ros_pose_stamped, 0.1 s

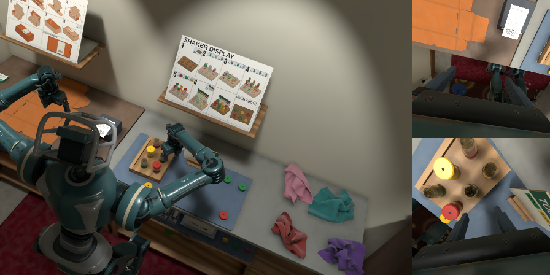R 466 -162 129, 4 7 -100, 86 -50 0, 58. L 332 361 302, 0 0 -100, 0 -100 0, 110. Base. Camera -507 -572 1566, 62 16 -77, 39 -91 12
right_pose: {position: {x: 0.4657, y: -0.1620, z: 0.1286}, orientation: {x: -0.867, y: -0.497, z: -0.037, w: 0.022}}
right_gripper: {position: 0.0581}
left_pose: {position: {x: 0.3318, y: 0.3611, z: 0.3021}, orientation: {x: 1.000, y: 0.000, z: 0.000, w: 0.001}}
left_gripper: {position: 0.1100}
base: {forward: 0.0000, left: 0.0000, turn_left: 0.000}

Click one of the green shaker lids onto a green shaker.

right_pose: {position: {x: 0.4671, y: -0.2142, z: 0.1176}, orientation: {x: -0.883, y: -0.466, z: -0.049, w: 0.027}}
left_pose: {position: {x: 0.3316, y: 0.3612, z: 0.3022}, orientation: {x: 1.000, y: 0.000, z: 0.000, w: 0.000}}
base: {forward: -0.0002, left: -0.0002, turn_left: 0.000}
